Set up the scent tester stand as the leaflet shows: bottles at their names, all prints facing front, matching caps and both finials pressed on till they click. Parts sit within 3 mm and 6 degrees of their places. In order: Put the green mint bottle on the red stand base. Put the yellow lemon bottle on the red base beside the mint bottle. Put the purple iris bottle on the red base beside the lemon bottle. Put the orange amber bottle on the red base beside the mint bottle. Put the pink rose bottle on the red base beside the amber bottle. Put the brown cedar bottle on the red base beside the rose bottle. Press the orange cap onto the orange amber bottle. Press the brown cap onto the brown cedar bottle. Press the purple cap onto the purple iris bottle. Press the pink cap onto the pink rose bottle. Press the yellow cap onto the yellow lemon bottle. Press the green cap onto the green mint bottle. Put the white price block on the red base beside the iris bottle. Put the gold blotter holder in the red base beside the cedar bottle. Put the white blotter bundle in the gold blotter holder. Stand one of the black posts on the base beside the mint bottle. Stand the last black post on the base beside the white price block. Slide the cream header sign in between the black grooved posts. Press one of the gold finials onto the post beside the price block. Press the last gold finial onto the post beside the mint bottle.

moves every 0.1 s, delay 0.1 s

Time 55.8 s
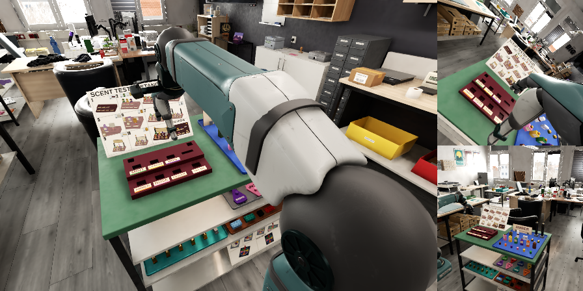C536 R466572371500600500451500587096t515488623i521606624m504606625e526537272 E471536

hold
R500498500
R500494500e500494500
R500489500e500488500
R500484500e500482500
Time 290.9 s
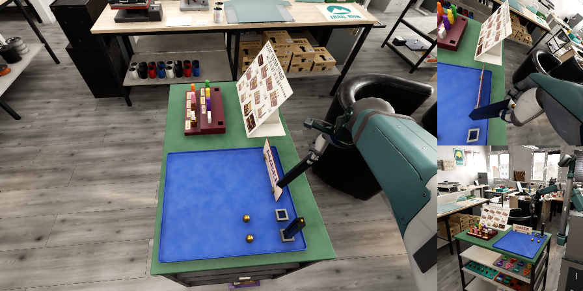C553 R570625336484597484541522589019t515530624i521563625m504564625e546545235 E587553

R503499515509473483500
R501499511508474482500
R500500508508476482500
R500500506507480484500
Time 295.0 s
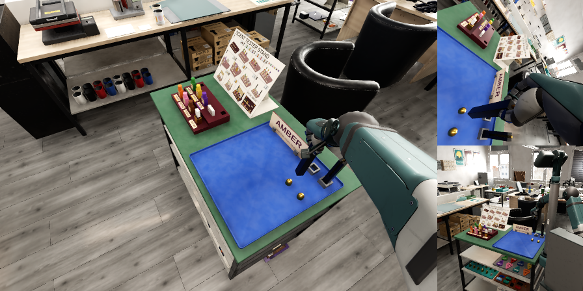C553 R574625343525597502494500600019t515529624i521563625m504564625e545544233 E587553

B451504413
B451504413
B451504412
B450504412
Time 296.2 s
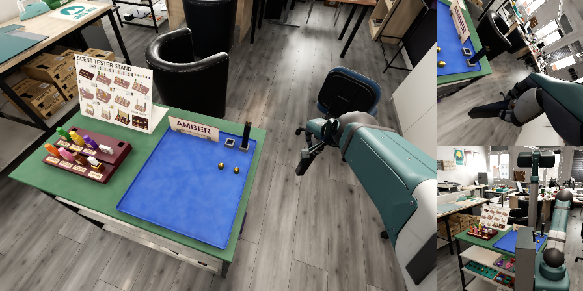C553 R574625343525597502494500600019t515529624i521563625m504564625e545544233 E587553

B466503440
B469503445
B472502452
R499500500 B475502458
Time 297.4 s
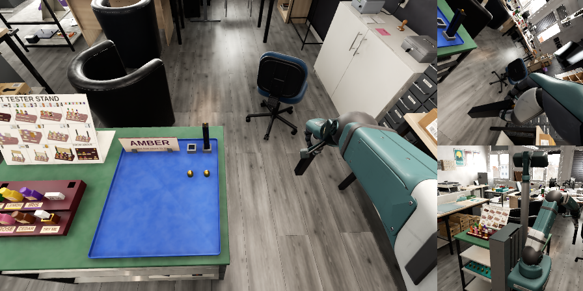C553 R573625343524597502494500600019t515529624i521563625m504564625e545544233 E587553

hold
hold
hold
hold
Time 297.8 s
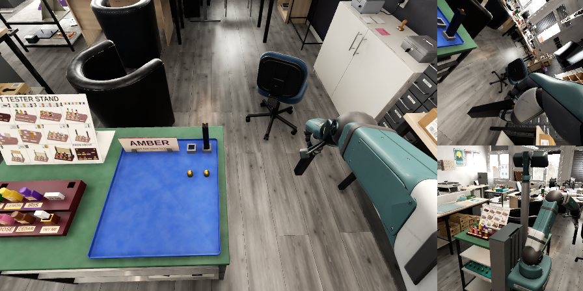C553 R573625343524597502494500600019t515529624i521563625m504564625e545544233 E587553

hold
hold
B500500500
B499500500
B495500500
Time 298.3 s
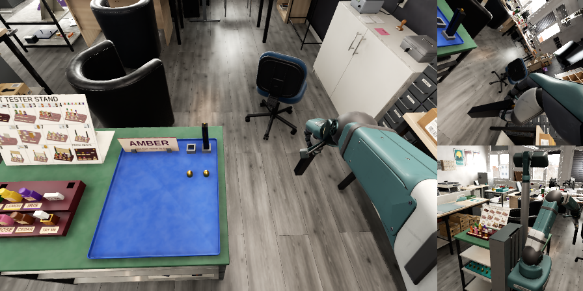C553 R573625343524597502494500600019t515529624i521563625m504564625e545544233 E587553

B490500500
B486500502
B482500503
B477500504
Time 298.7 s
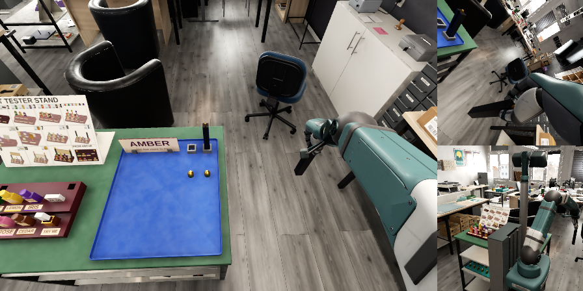C553 R573625343524597502494500600019t515529624i521563625m504564625e544544233 E587553

B472500504
B468499505
B464499505
B460499504
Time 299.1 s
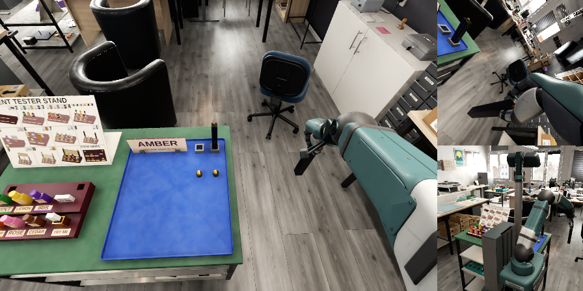C553 R573625343524597502494500600019t515529624i521563625m504564625e542544233 E587553

B456499502
B452499502
B448499501
B445499500
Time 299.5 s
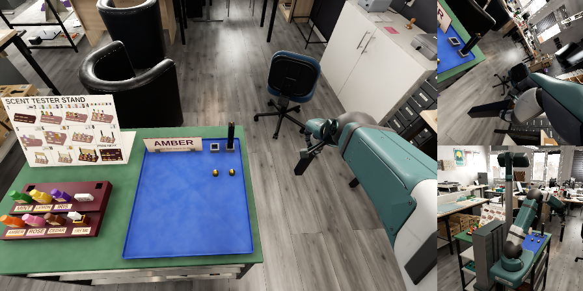C553 R573625343524597502494500600019t515529624i521563625m504564625e542544233 E587553

B442499499
B439499498
B436499497
B433499496
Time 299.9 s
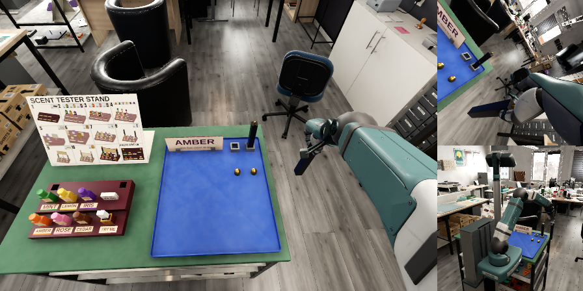C553 R573625343524597502494500600019t515529624i521563625m504564625e541544233 E587553

B430499495
B429500494
B427500494
B425500496
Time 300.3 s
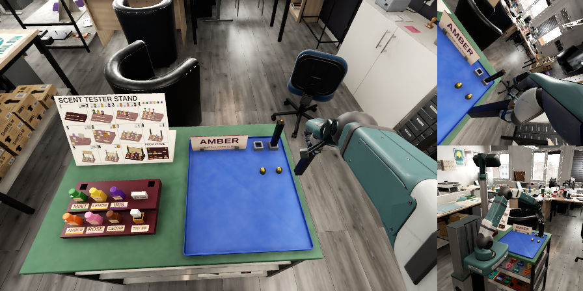C553 R573625343524597502494500600019t515529624i521563625m504564625e541544233 E587553

B424500497
B423500496
B422500496
B421500496
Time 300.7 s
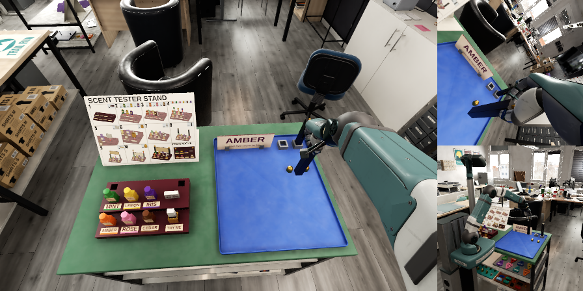C553 R573625343524597502494500600019t515529624i521563625m504564625e540544233 E587553

B421500496
B421500496
B421500496
B421500496
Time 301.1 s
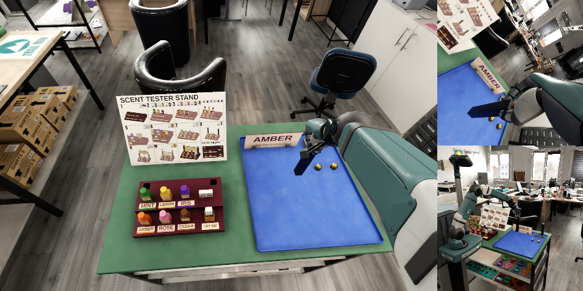C553 R573625343524597502494500600019t515529624i521563625m504564625e540544232 E587553

B422500496
B423500496
B424500496
B426500496
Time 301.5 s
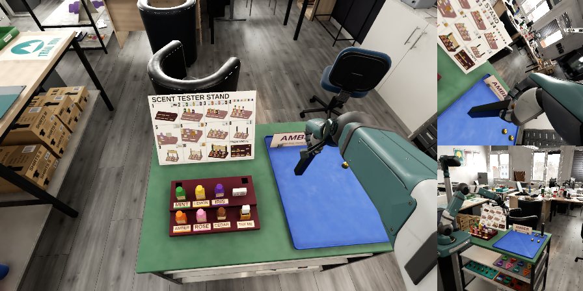C553 R573625343524597502494500600019t515529624i521563625m504564625e541544233 E587553

B428500496
B430500496
B432500497
B435500497
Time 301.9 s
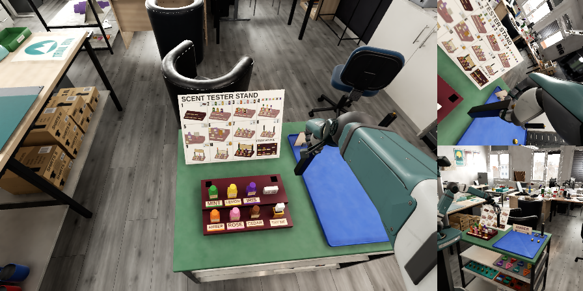C553 R573625343524597502494500600019t515529624i521563625m504564625e545544233 E587553

B438500497
B441500497
B443500497
B447500497
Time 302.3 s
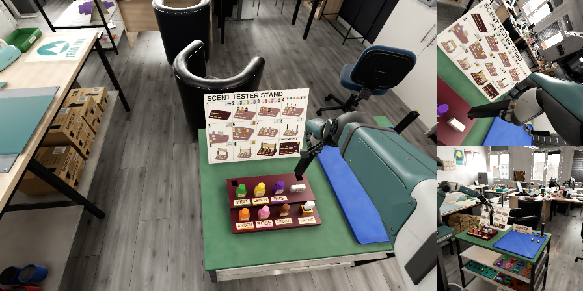C553 R573625343524597502494500600019t515529624i521563625m504564625e545544233 E587553

B450500498
B454500498
B459500498
B462500498
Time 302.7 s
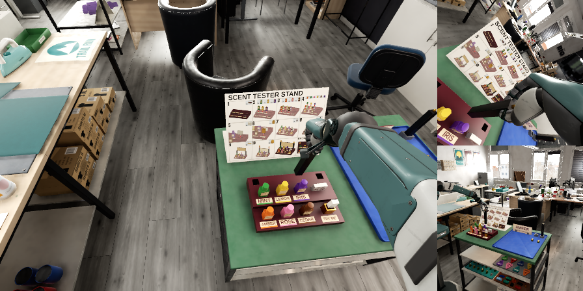C553 R573625343524597502494500600019t515529624i521563625m504564625e543544233 E587553

B466500499
B470500499
B475500499
B480500499
